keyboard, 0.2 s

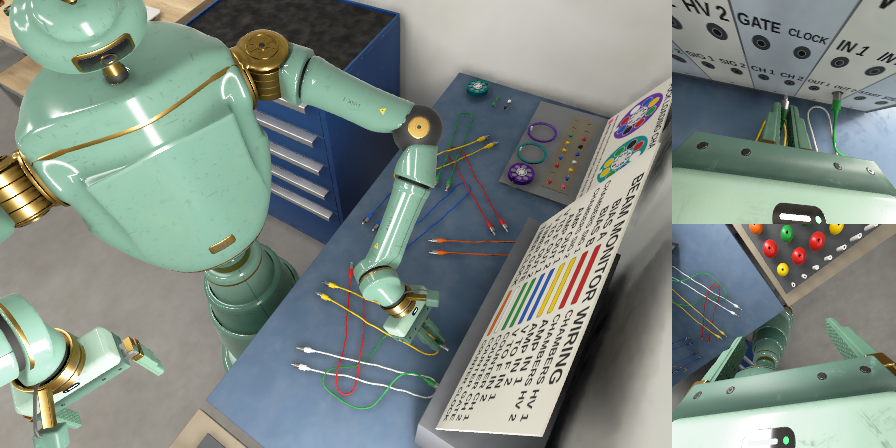R -371 587 145, 0 100 0, -83 0 -55, 110. L 108 921 312, 56 74 -38, -57 1 -82, 11. Base. Camera 993, -9 82 56, 99 11 0

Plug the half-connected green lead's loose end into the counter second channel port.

L> d2 f3 s1 x11
